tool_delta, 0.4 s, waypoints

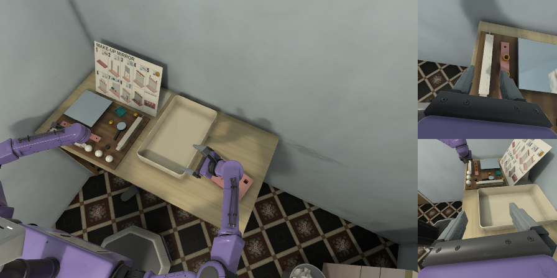R -35 871 344, -72 53 45, 44 -15 89, 94. L -658 1059 528, -62 73 30, 45 1 89, 57. Base. Camera 1935, 4 89 45, 100 -4 0

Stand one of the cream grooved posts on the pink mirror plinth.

R501499500500500500500 L476499562502503496500
